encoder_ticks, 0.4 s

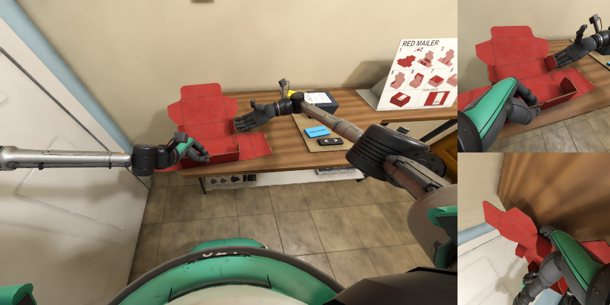R joints 63 30 -68 42 142 -71 52, 594 -104 925, -20 95 22, 38 28 -88, 96, tips 16 -36 106, 21 130 107, 4 131 108, -12 130 105, -31 125 83. L joints 95 53 -124 124 16 -32 132, 423 39 874, -5 -63 -78, -100 -2 8, 0, tips 15 -38 124, 20 -49 125, 4 -52 125, -13 -52 121, -28 -50 109. Torso joints 282. Base. Head -6 49. Camera 113 -7 1327, 58 -6 -81, -10 -100 1
2770,2393,1269,2522,3664,1236,2635,96,16,-36,106,21,130,107,4,131,108,-12,130,105,-31,125,83,3134,2648,631,3454,2228,1689,3548,0,15,-38,124,20,-49,125,4,-52,125,-13,-52,121,-28,-50,109,282,0,0,2048,1984,2609

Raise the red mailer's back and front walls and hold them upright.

2766,2360,1270,2511,3653,1258,2639,96,15,-36,106,21,130,107,4,131,108,-12,131,105,-31,126,83,3129,2642,633,3448,2228,1686,3551,0,16,-65,112,19,-31,115,5,-50,124,-12,-49,120,-26,-46,107,282,0,0,2048,1984,2609
